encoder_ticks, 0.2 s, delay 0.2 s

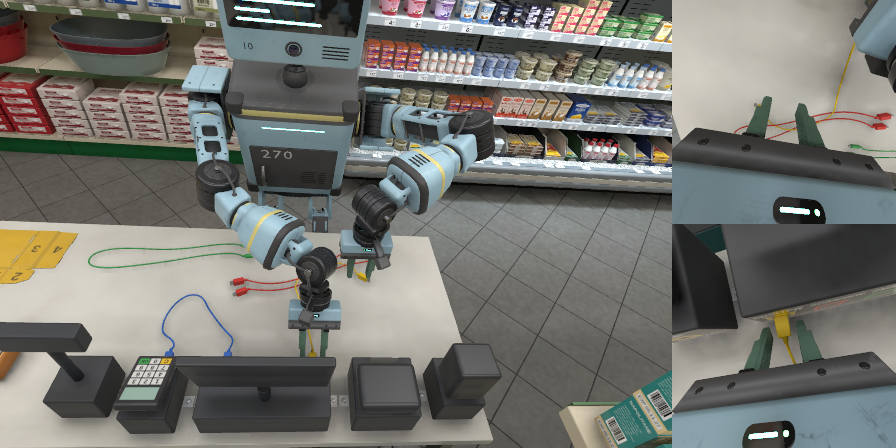R joints 107 -10 -98 46 65 -66 64, 667 74 908, 49 1 -87, 0 -100 0, 34. L joints 138 34 -118 99 109 -74 59, 506 179 1002, 0 -1 -100, 3 -100 1, 34. Torso joints 439. Base. Camera 1047 46 1665, -73 8 -68, 3 100 9
3267,1931,932,2570,2783,1298,2776,34,3615,2439,706,3179,3289,1207,2719,34,439,0,0,2048

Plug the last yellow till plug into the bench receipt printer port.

3321,1979,920,2711,2801,1250,2853,34,3616,2439,706,3179,3289,1206,2719,34,439,0,0,2048
